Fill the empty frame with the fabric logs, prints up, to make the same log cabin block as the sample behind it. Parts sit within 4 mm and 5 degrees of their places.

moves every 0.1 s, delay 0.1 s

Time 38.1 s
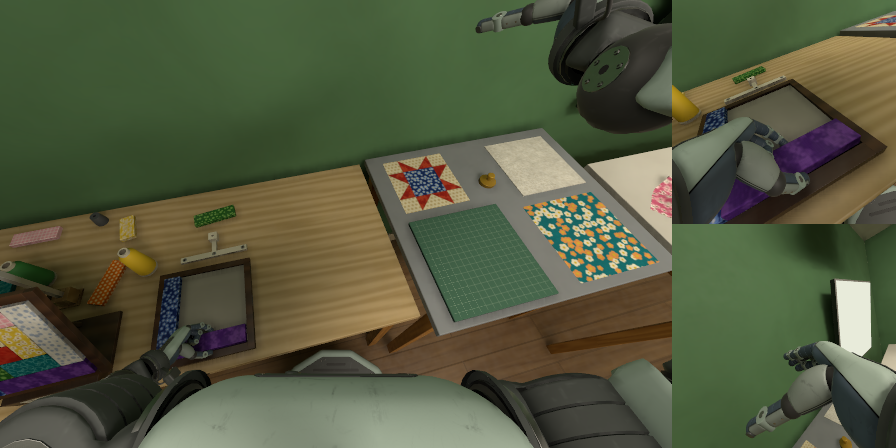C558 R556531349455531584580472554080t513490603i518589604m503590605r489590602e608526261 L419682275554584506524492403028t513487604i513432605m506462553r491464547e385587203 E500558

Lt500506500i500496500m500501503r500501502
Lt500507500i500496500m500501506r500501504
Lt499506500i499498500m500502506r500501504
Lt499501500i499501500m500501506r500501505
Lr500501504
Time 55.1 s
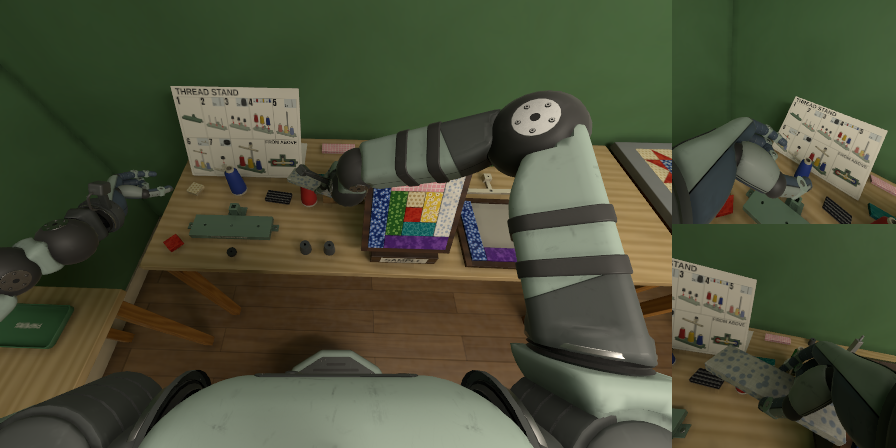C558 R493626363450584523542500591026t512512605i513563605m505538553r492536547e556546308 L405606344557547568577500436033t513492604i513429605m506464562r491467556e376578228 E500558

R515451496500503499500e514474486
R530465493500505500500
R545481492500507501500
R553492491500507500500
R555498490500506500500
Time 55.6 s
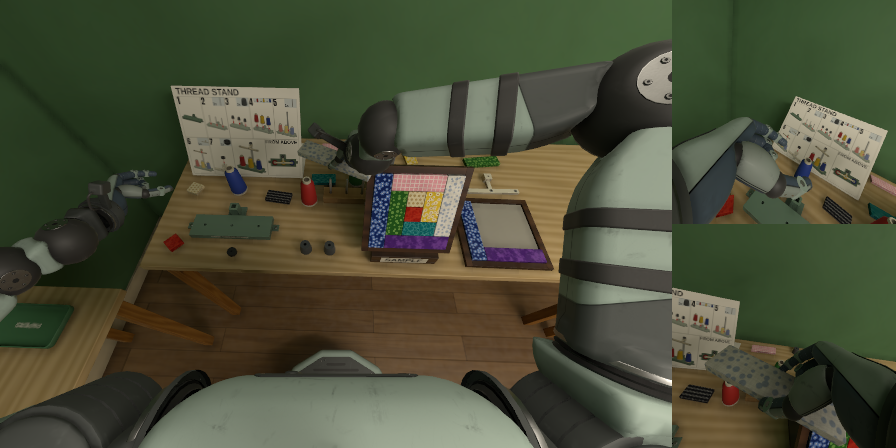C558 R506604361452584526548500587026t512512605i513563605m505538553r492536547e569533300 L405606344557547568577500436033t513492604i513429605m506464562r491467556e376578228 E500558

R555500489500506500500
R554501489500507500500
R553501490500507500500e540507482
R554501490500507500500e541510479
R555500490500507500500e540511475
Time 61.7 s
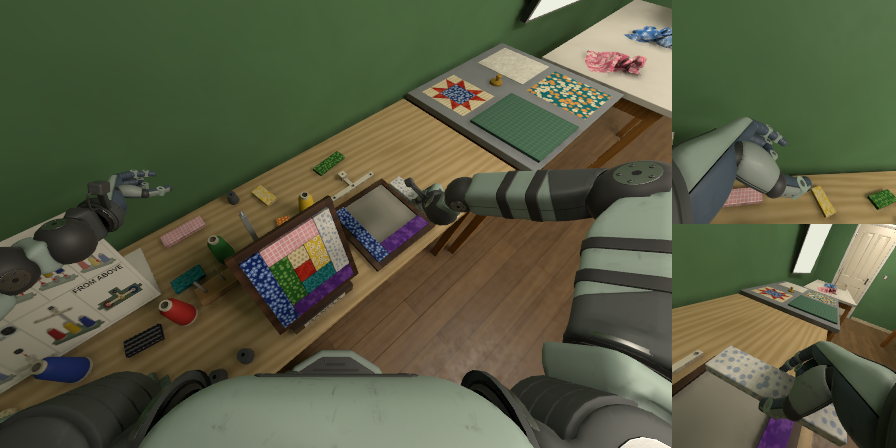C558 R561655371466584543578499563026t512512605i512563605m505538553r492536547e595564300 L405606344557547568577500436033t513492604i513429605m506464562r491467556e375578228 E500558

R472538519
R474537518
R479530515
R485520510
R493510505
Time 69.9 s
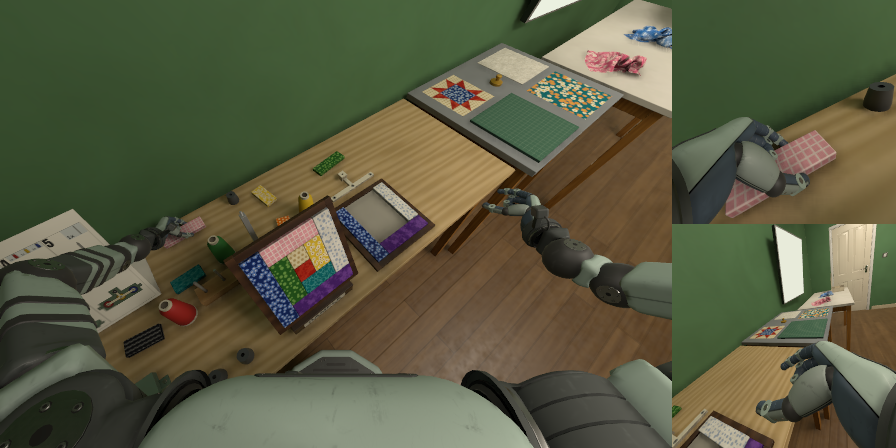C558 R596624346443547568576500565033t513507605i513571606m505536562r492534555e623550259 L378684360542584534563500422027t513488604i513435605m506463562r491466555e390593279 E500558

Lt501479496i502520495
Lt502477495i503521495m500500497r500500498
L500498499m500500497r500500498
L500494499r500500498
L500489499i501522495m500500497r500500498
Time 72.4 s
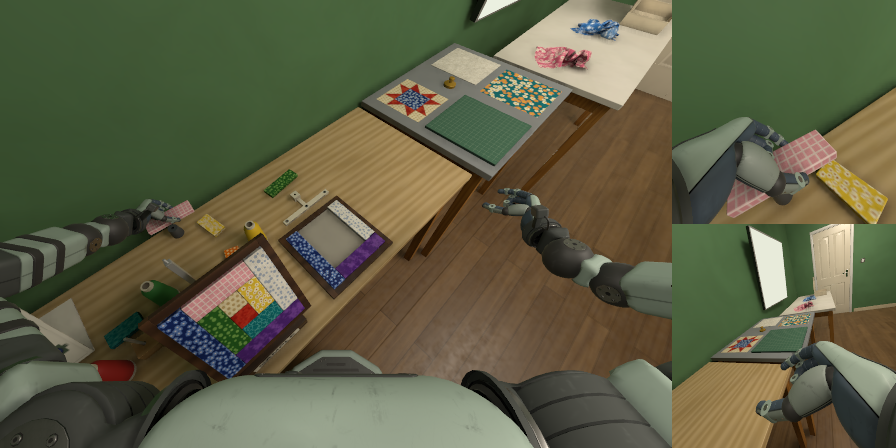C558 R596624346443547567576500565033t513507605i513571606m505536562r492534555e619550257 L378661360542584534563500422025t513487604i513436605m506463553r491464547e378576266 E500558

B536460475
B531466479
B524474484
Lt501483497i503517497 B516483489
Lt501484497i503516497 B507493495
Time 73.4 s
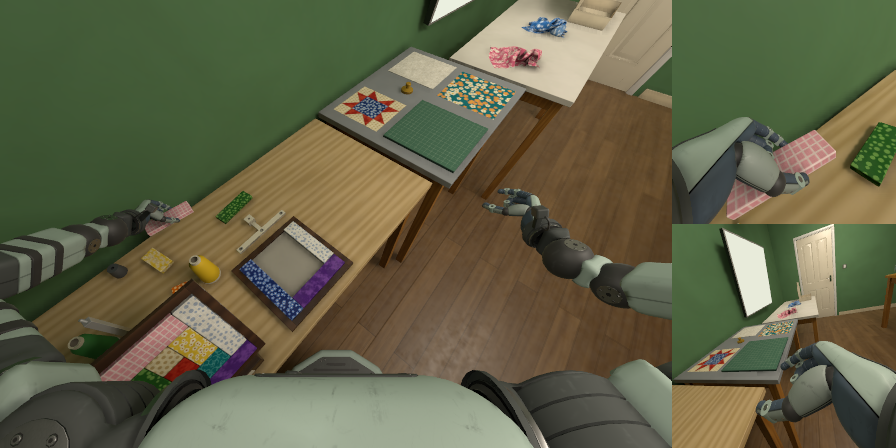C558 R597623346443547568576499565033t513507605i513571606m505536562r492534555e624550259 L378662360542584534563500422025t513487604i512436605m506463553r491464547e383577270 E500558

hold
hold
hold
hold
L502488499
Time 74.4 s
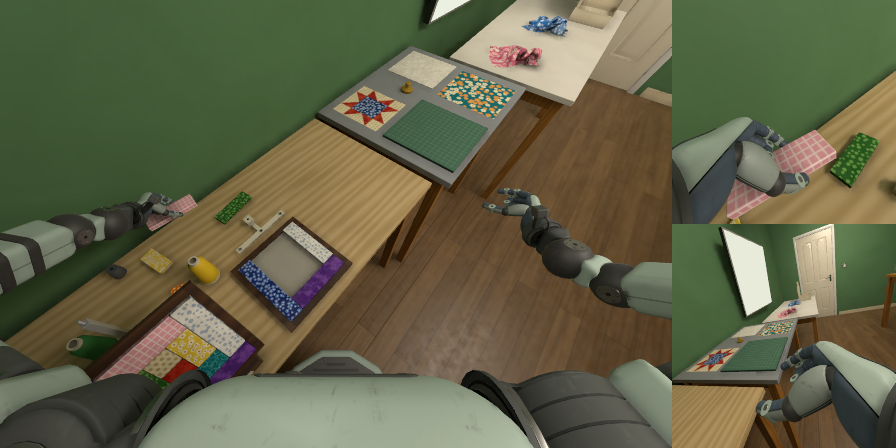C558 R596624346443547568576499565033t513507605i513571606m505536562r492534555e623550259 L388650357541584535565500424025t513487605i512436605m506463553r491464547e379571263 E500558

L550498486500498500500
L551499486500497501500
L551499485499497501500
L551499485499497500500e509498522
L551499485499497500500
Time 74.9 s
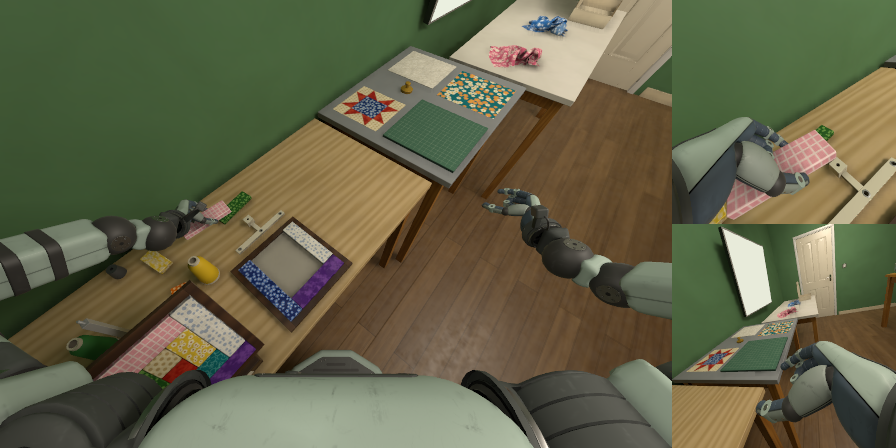C558 R596624346443547568576500565033t513507605i513571606m505536562r492534555e623550259 L416649350538585536569500427025t513487605i512436605m506463553r491464547e379569265 E500558

L550500485499497501500
L550500485500497501500
L550501485499497500500
L549502486499497500500e549504554
L547506486500497501500
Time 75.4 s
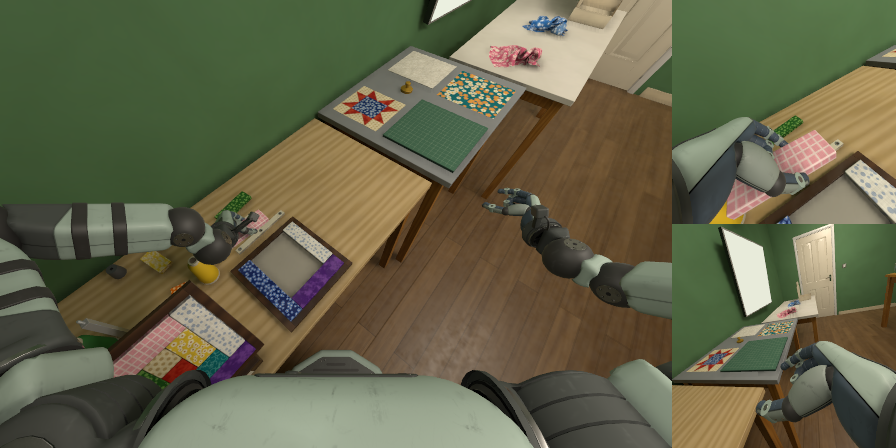C558 R596624346443547568576500565033t513507605i513571606m505536562r492534555e622550259 L444649342536586537572500431025t513487605i512436605m506463553r491464547e392567286 E500558

L539519488500497501500e567513546
L529533491500496500500e565514535
L515544495e542522518
L504547497e520527505
L498540498e510522500
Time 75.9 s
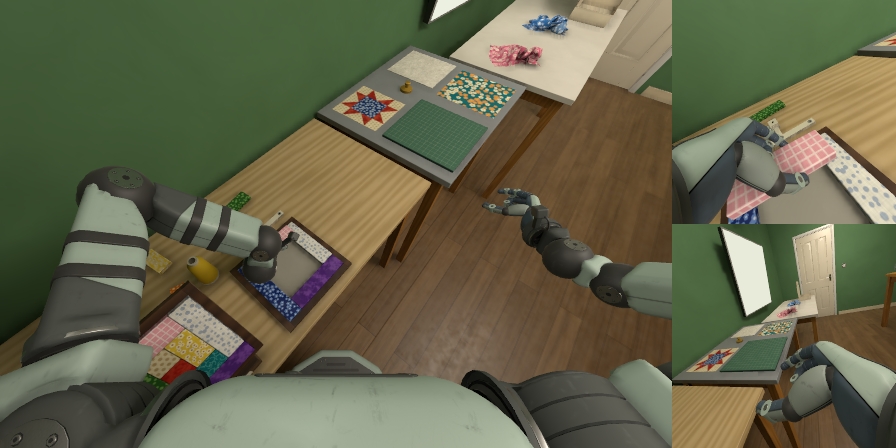C558 R596624346443547568576500565033t513507605i513571606m505536562r492534555e621550258 L459663338533586538575500434025t513487605i512436605m506463553r491464547e422575307 E500558

L498529499
L499515499
hold
hold
hold
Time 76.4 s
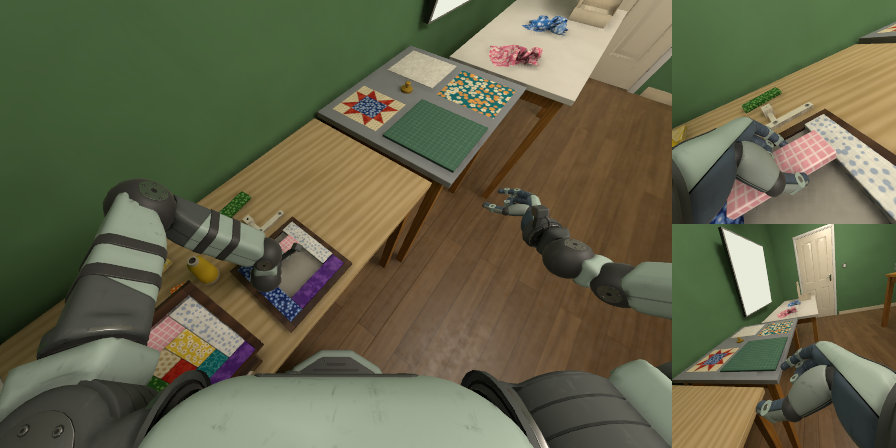C558 R596624346443547568576500565033t513507605i513571606m505536562r492534555e622550259 L460676338533586538576500434025t513487605i512436605m506463553r491464547e426582307 E500558

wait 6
L499500499
hold
hold
hold
L488500507502499505500
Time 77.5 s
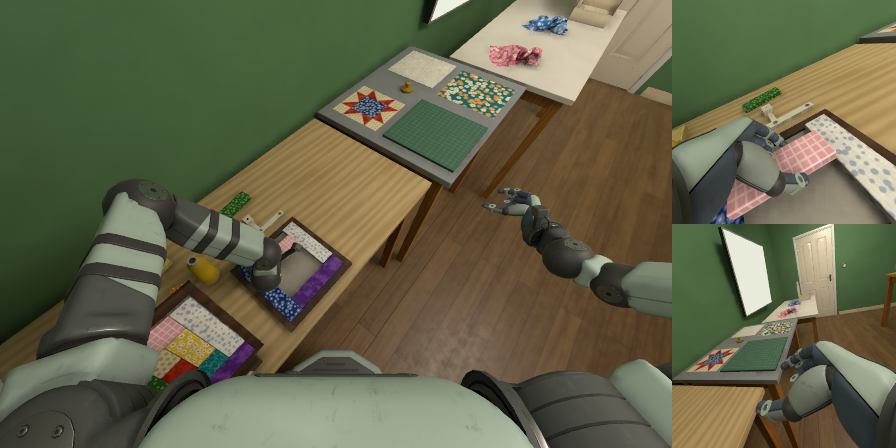C558 R596624346443547568576500565033t513507605i513571606m505536562r492534555e622550259 L460676338533586538576500435025t513487605i512436605m506463553r491464547e426582307 E500558

L478502515503498509500
L483505512502499507500
L493506505
L499504502
L500501503
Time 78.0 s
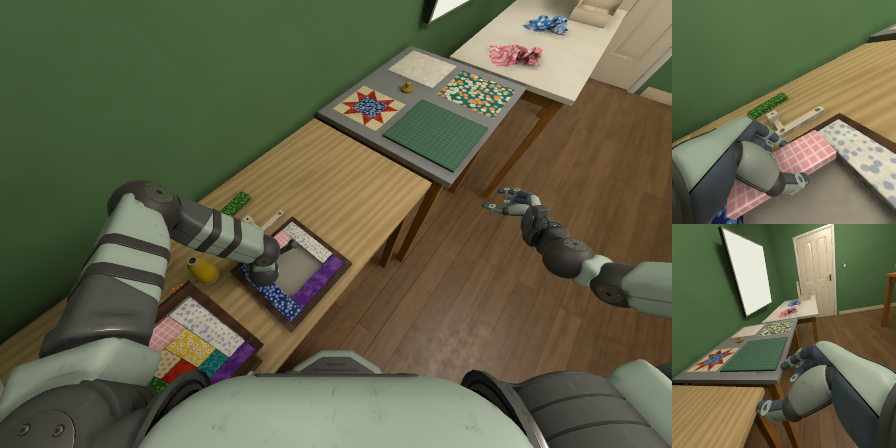C558 R596624346443547568576500565033t513507605i513571606m505536562r492534555e622550258 L453678343525588541576509436025t513487605i512436605m506463553r491464547e427583308 E500558

L500503502501500499500
L499505500502500498500t501487498i502513498
L498505499502500498500t500496500i500504500
L498504499502500498500t500501500i500499500
L497503500
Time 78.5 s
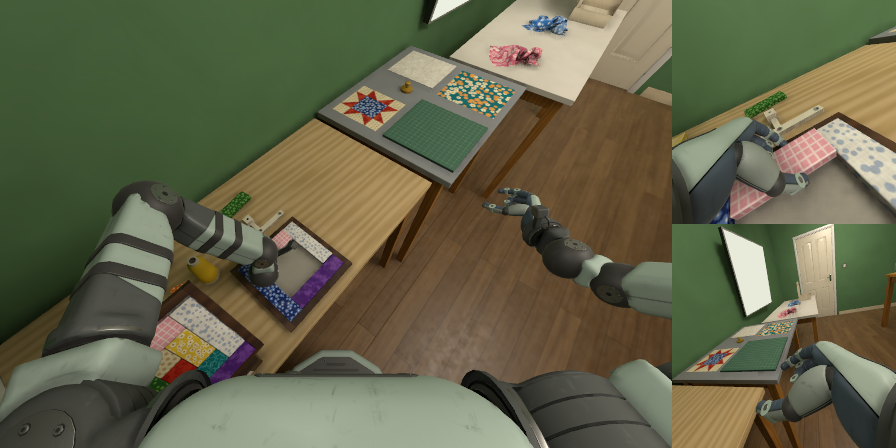C558 R596624346443547568576500565033t513507605i513571606m505536562r492534555e622550259 L453680344527586543576508436026t513488605i513435606m506463553r491464547e428583308 E500558

L496501501t500501500
Li500499500
Lt500502500i500497500
L499500500t500504500i500494500m500501503r500501503
Li500493500m500500505r500501504
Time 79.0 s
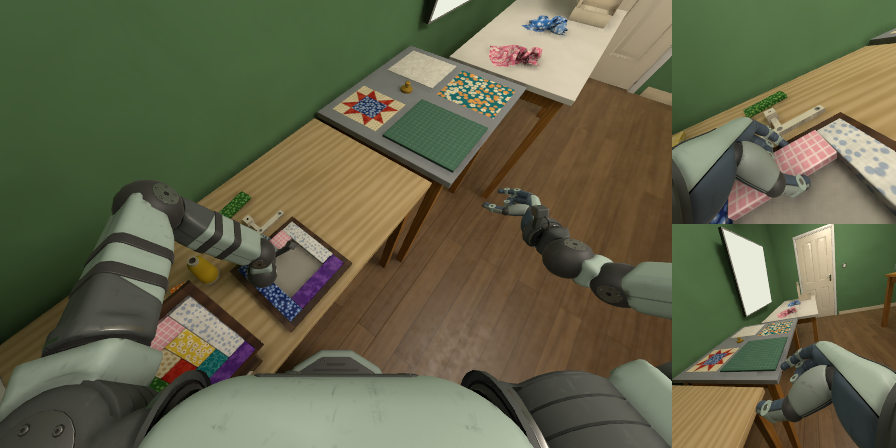C558 R596624346443547568576500565033t513507605i513571606m505536562r492534555e622550259 L452681344527586544576508436030t512490605i513434605m506463553r491464547e428583308 E500558

Lt500501500m500500505r500501504
Li500498500m500500505r500501505
Li500501500m500500504r500501505
Li500502500m500500503
L499498499m500500502
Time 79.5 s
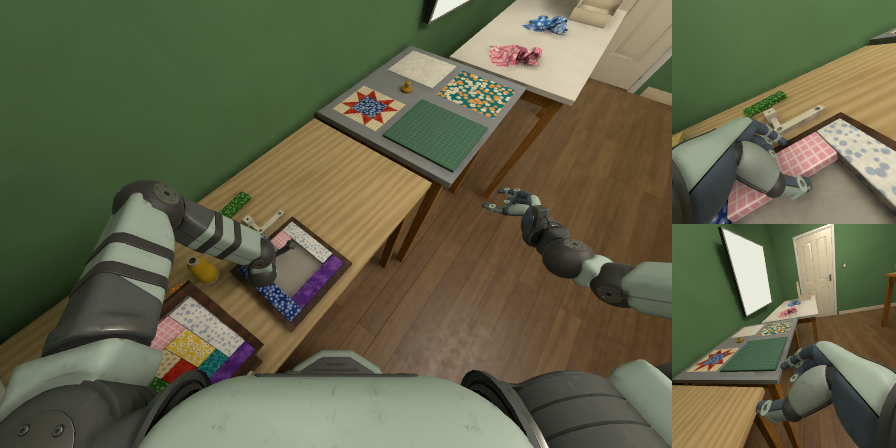C558 R596624346443547568576500565033t513507605i513571606m505536562r492534555e622550259 L452681345527586544576508436035t512493605i513428605m506463560r491466553e428583308 E500558

L499494499
L499490499
L499485499
L498482501501500499500t500502500i500497500
L494488515503500497500t500504500i500495500
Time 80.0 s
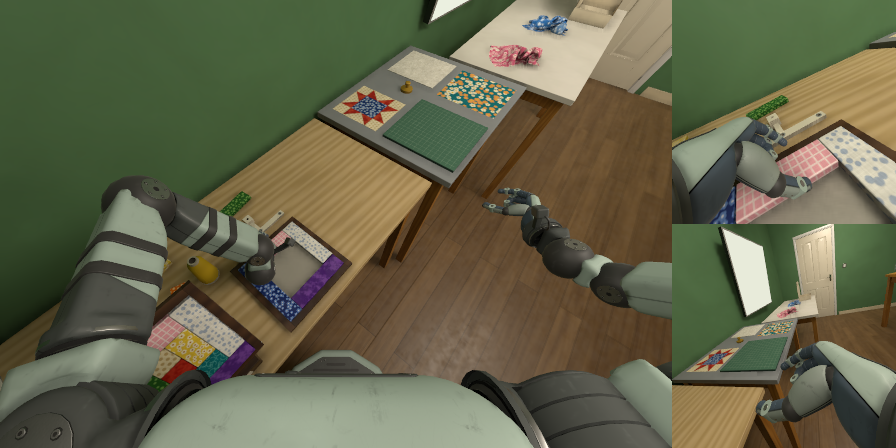C558 R596624346443547568576500565033t513507605i513571606m505536562r492534555e622550259 L452677345527586544576508436034t512493605i513429605m506463562r491466555e426580308 E500558

L488496530506499494500t500504500
L486499534510499490500
L486499533513499488500
L484498534512499489500
L481497537509498490500
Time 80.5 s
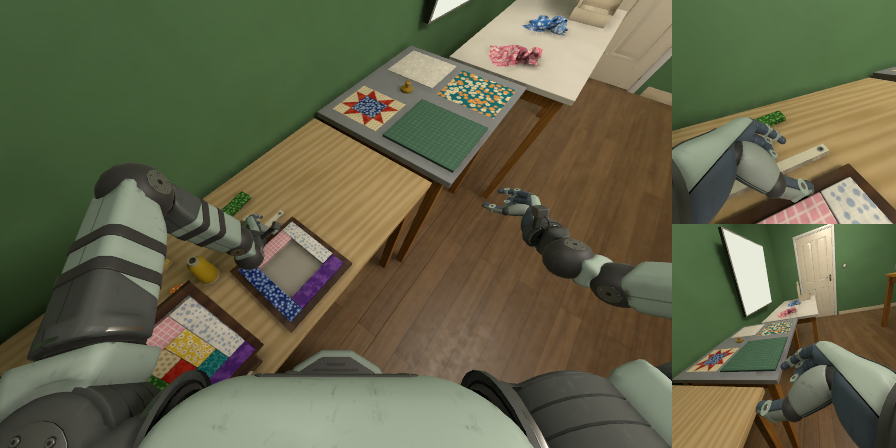C558 R596624346443547568576500565033t513507605i513571606m505536562r492534555e622550258 L447674359537574556578507438040t512496605i512424605m506463562r491466555e428575309 E500558

L471497535505497493500
L461497530500497497500
L456496521494497501500
L457495513489496505500
L459495508486497508500
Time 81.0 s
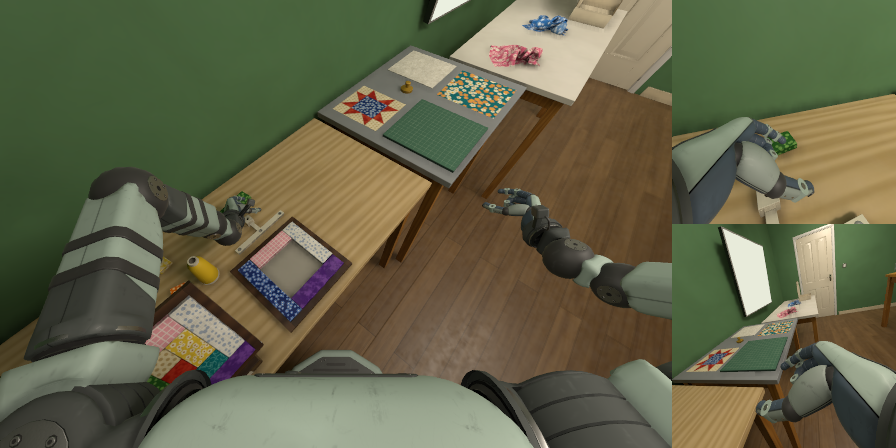C558 R596624345443547568576500565033t513507605i513571606m505536562r492534555e622550258 L430672377541568561582503442040t512497605i512424605m506463562r491466555e425576308 E500558

L461495506485498509500
L466496504489498506500
L472496504495498503500
L483498501498499501500
hold
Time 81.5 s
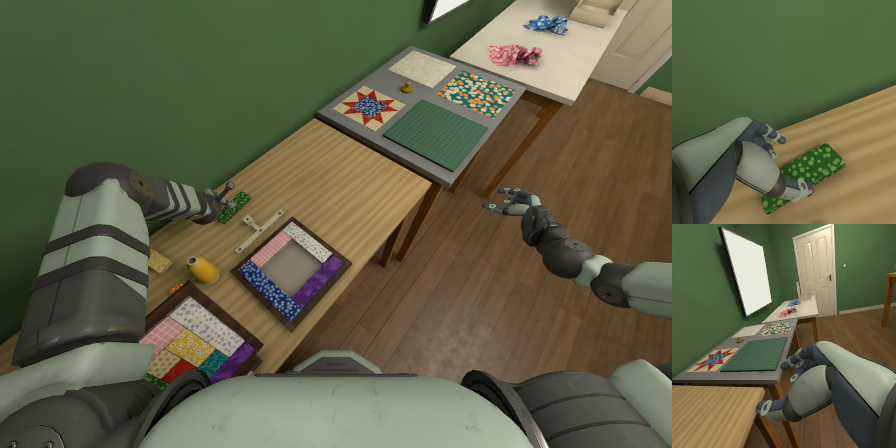C558 R596624345443547568576500565033t513507605i513571606m505536562r492534555e622550258 L409671380529584546584500446040t512497605i512424605m506463562r491466555e421572307 E500558

hold
hold
hold
hold
hold
L502512500
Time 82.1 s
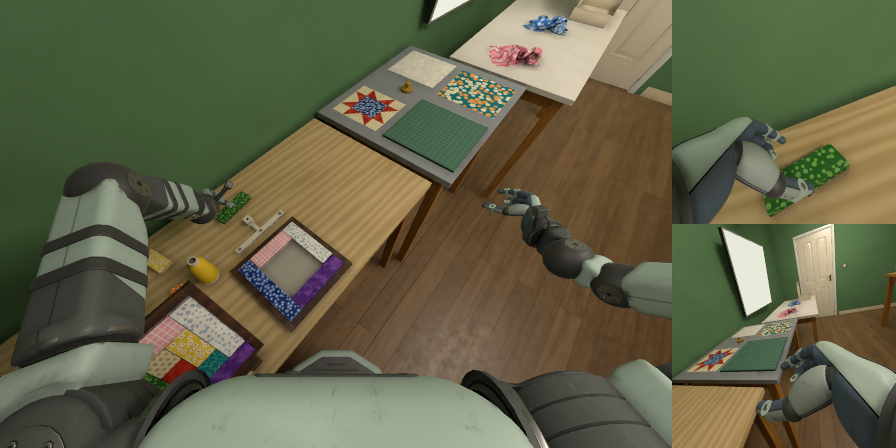C558 R596624345443547568576500565033t513507605i513571606m505536562r492534555e622550258 L409671380530584546584500446040t512497605i512424605m506463562r491466555e421572306 E500558

L504523501
L503525502
L502521502t500499500i500501500
L501515501t500496500i500505500
L500508500t500492500i500508500
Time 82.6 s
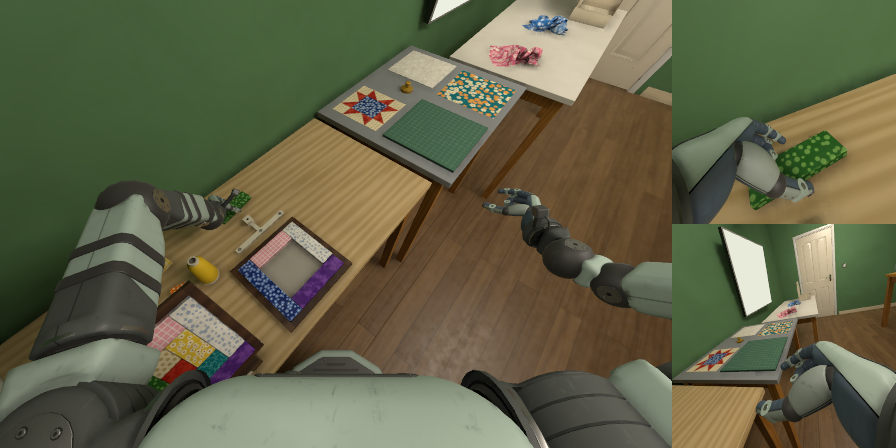C558 R596624345443547568576500565033t513507605i513571606m505536562r492534555e622550258 L410680381530584546584500446040t512497605i512424605m506463562r491466555e424583306 E500558

L500503499t500490500i500510500
Lt500495500i500503500
L499499499t500496500i500506500
Lt501489498i501513498m500500498r500500498
Lt501481496i502521495m500500497
Lt502480496r500500498
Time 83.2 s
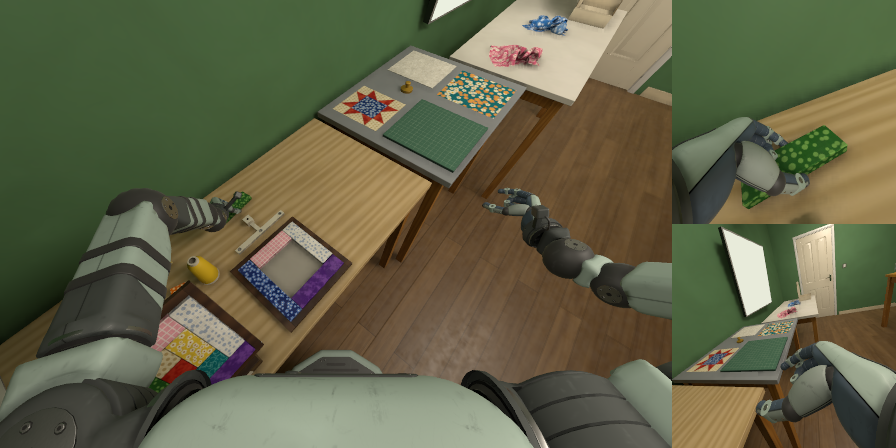C558 R596624345443547568576500565033t513507605i513571606m505536562r492534555e622550258 L411683382530584546584500446027t512488605i512434606m506463562r491466555e424586306 E500558

Lt502477495i503522495m500500497r500500498
Lr500500498
Lm500500497r500500498
L500494499r500500498
L500489499
L499484499t502480496i502520495m500500498r500499498
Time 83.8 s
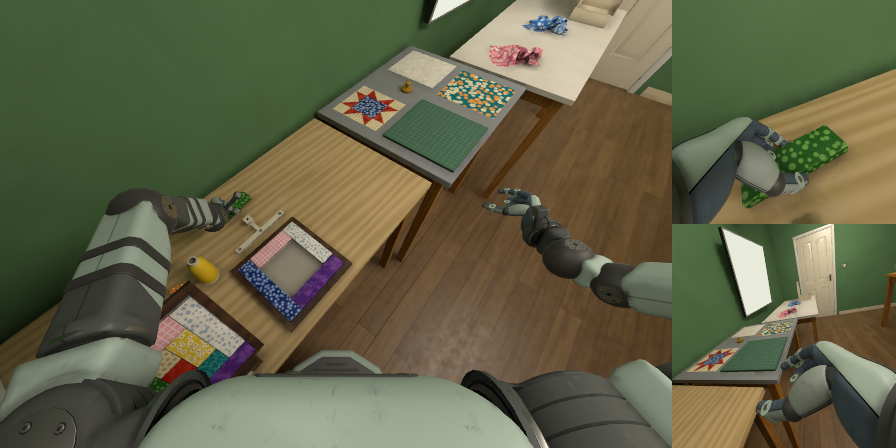C558 R596624345443547568576500565033t513507605i513571606m505536562r492534555e622550258 L411683382530584546584500446025t512487604i513436605m506463556r491466551e424585306 E500558

L499479498500501500500m500500498r500499498
L501469497500504500500t501481496i501519496m500500498r500499498e499468502
L503462494500508500500i501518496m500499498r500499498e495462499
L508466489500513500500t502482496e491464496
L513475483500518500500r500499499e492472495
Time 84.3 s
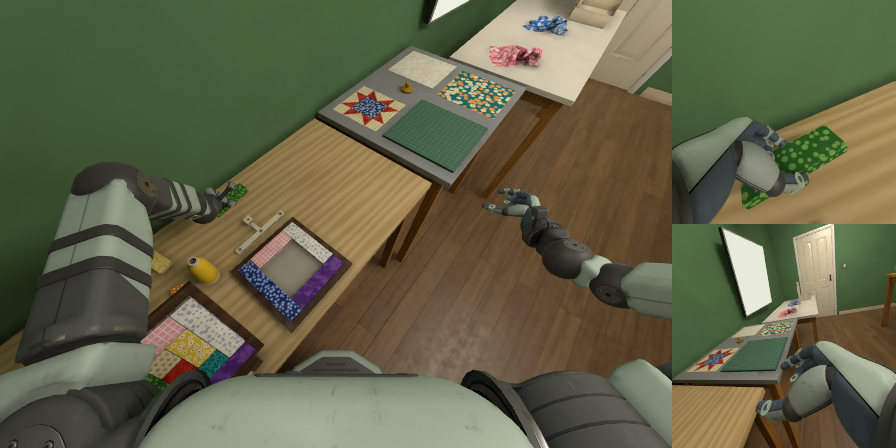C558 R596624345443547568576500565033t513507605i513571606m505536562r492534555e622551258 L412669380532584544580500441025t512487604i512436605m506463554r491465548e422570307 E500558

L516484478500519500500t501483497i502517497
L519492475499519500500
L521496473499519499500
L522499473500519499500
L521500474500519499500
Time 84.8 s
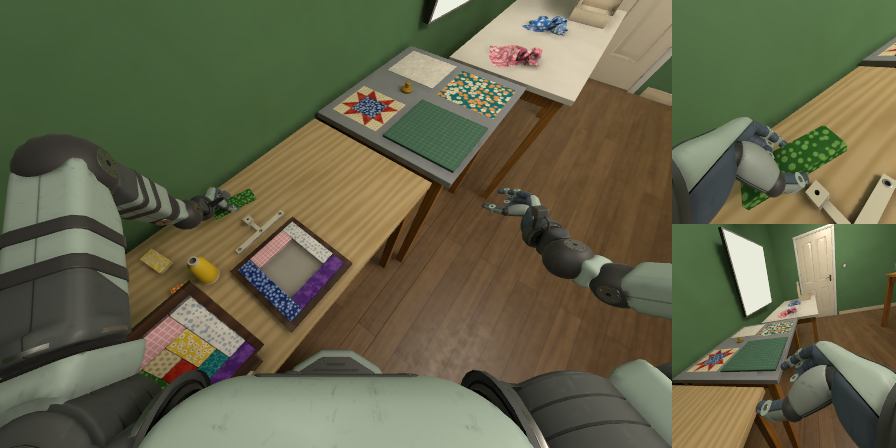C558 R596624346443547568576500565033t513507605i513571606m505536562r492534555e622550258 L422661368545584530555500417026t513487604i512436605m506462553r491464547e419559304 E500558

L521499474500519499500
L521499475500519500500
L521500475500520500500
L521500475500520499500
L520499475500519499500
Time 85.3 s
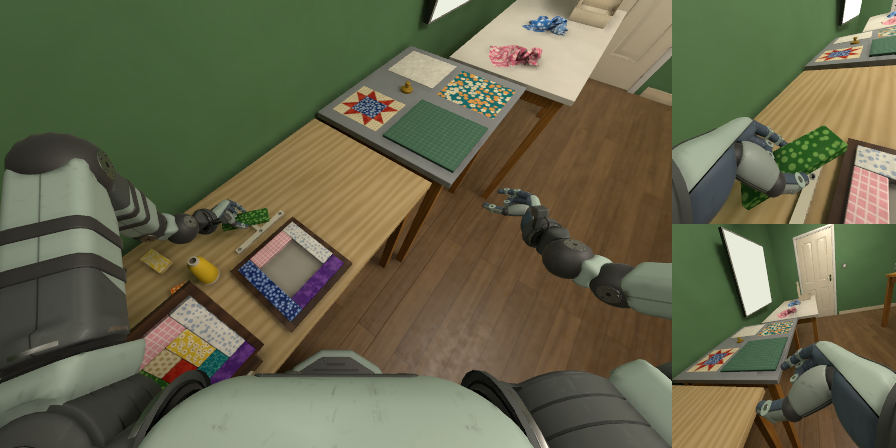C558 R596624346443547568576500565033t513507605i513571606m505536562r492534555e622550259 L434661354553584512522500402026t513487604i512436605m506462553r491464547e419559304 E500558

L520500475500519500500
L521500475500519500500
L521499474500519499500
L522499474500519499500t500484498i502516497
L522500474500519500500
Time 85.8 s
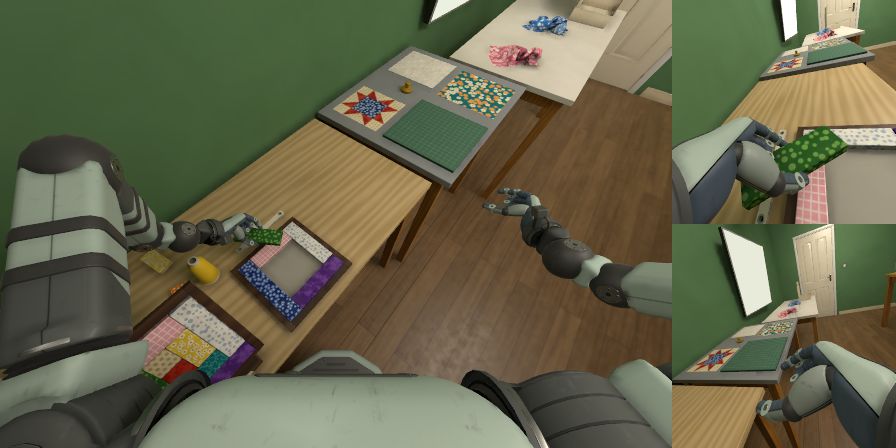C558 R596624346443547568576500565033t513507605i513571606m505536562r492534555e622550258 L446661340554584493486501401026t513487604i512436605m506462553r491464547e420560305 E500558

L522501473499519500500t501483497
L522504474499519500500
L521508476500519500500
L517518481500519499500
L513526486500518499500
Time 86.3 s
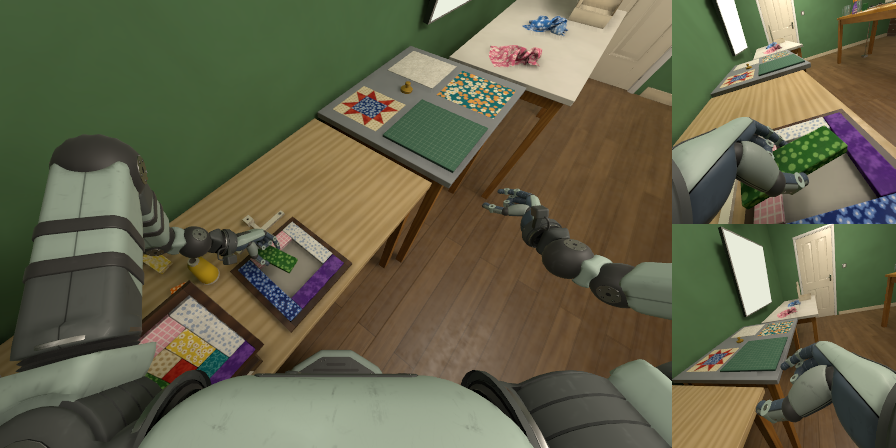C558 R596624346443547568576500565033t513507605i513571606m505536562r492534555e622550259 L458663326547584474452500412026t512487605i512436605m506462553r491464547e427562308 E500558

L507529491500512500500
L503525496500507500500
L500515498
L499504498500501500500
hold
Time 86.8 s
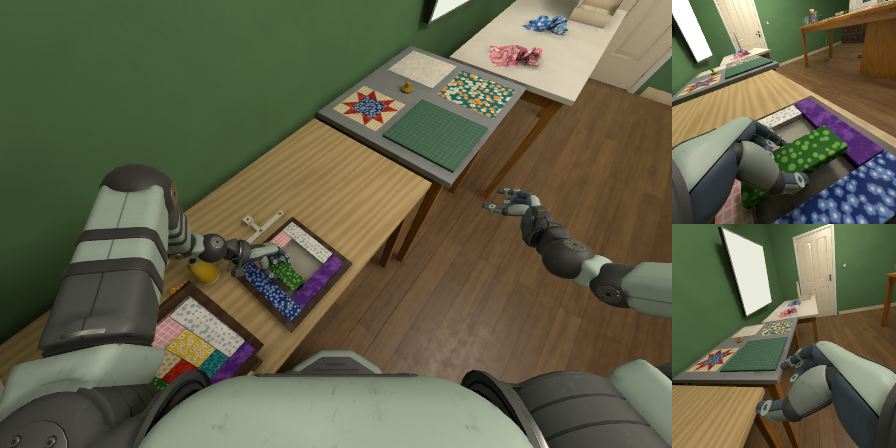C558 R596624345443547568576500565033t513507605i513571606m505536562r492534555e622550258 L462676322542584465435500424026t512487605i512436605m506462553r491464547e429576309 E500558

hold
hold
L499500500
hold
hold
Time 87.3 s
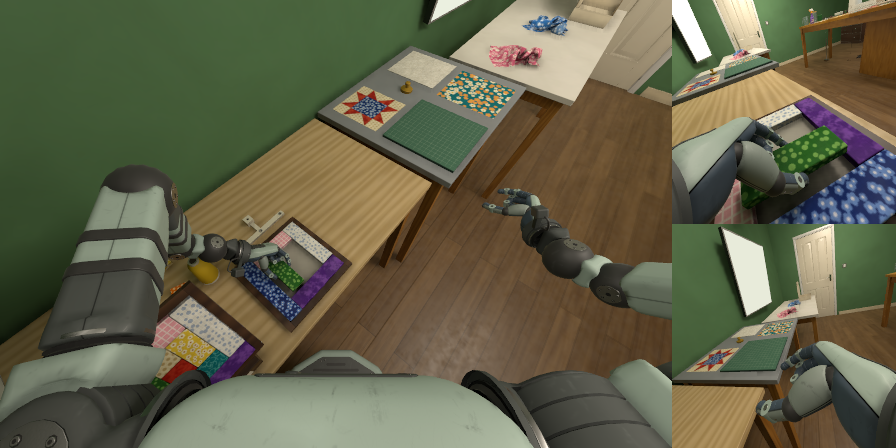C558 R596624346443547568576500565033t513507605i513571606m505536562r492534555e622550258 L462676322541584464435500424026t512487605i512436605m506462553r491464547e429576309 E500558

hold
L502501499499499498500
L504503499498499497500
L503505499499500497500
L500506499
L497504500
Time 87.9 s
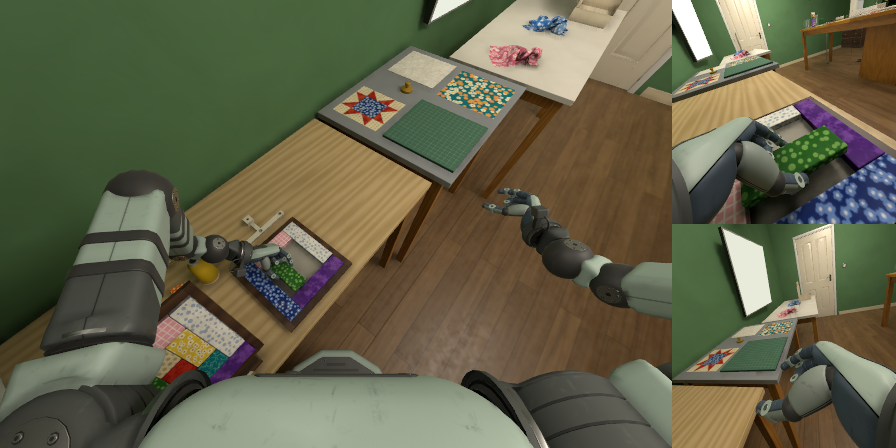C558 R596624346443547568576500565033t513507605i513571606m505536562r492534555e622550259 L463677322544582463435501424026t512487605i512436605m506462553r491464547e428579309 E500558

L496501502t501487498i502513498
L497503502501500501500t500496500i500504500
L499506500502500502500t500501500i500499500
L500507499502500503500
L500506498502500502500t500501500i500499500
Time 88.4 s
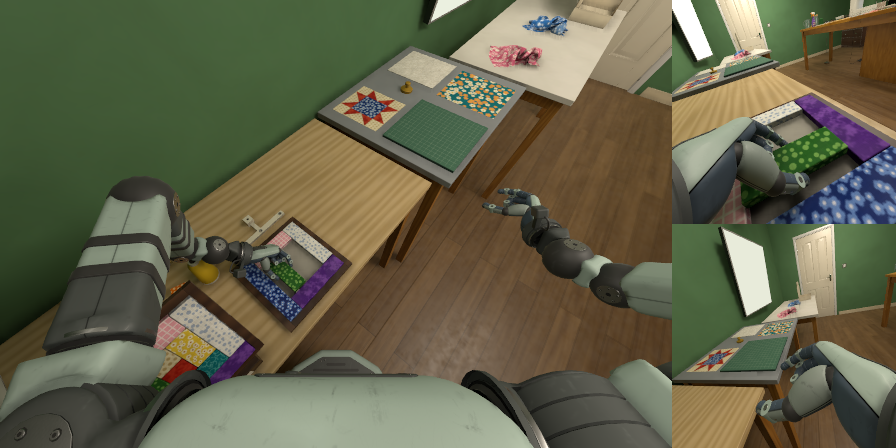C558 R596624346443547568576500565033t513507605i513571606m505536562r492534555e622550259 L462680323543583464435501424027t512488605i512434606m506462553r491464547e428581308 E500558

L499504498
L499501499t500503500i500497500
Lt500504500i500496500m500501503r500501502
Lt500503500m500500505r500501504
Lt500501500m500500505r500501504
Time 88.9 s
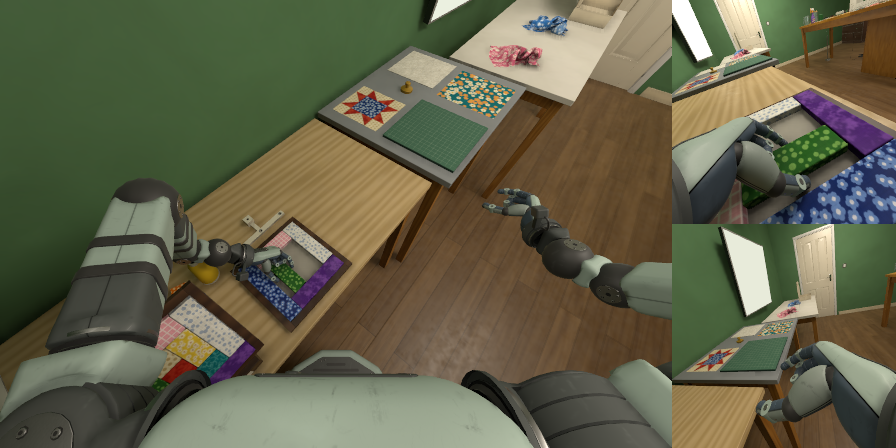C558 R596624346443547568576500565033t513507605i513571606m505536562r492534555e622550258 L462682322542584466435501424031t512490605i512432606m506462553r491464547e428582308 E500558

Lm500500505r500501505
Lm500501504r500501504
Lm500501504r500501504
L500499499499500501500
L500497500494500505500
